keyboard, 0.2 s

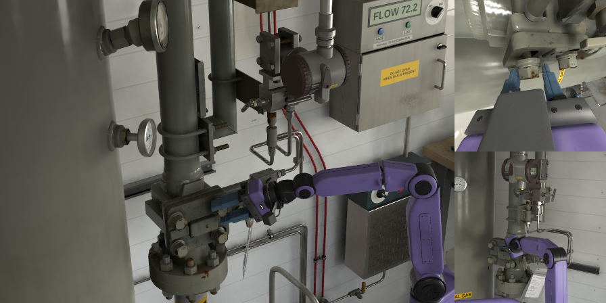R -44 972 1574, -92 38 11, 39 89 24, 43. Camera 2285, -1 46 89, 100 3 0

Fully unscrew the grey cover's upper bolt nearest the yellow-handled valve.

> a2 x13
